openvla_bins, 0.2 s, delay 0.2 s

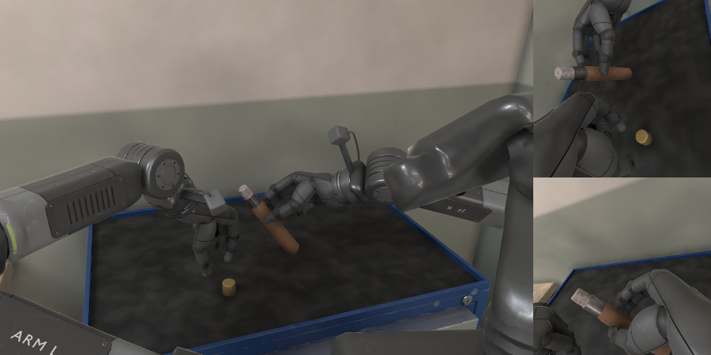R 3 62 801, -80 60 7, -22 -40 89, 19, tips 15 29 124, 24 63 125, 6 64 125, -10 42 56, -22 42 51. L -81 139 740, 0 92 39, -60 31 -74, 20, tips 15 -22 124, 15 -71 126, 6 -44 74, -10 -40 66, -21 -39 60. Camera 494, 1 -91 -41

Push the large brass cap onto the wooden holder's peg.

133 128 131 123 122 147 12 128 128 128 128 128 128 128 128 128 128 128 128 128 128 128 129 128 129 129 128 130 54 128 128 128 128 128 128 128 128 128 128 128 128 128 128 128
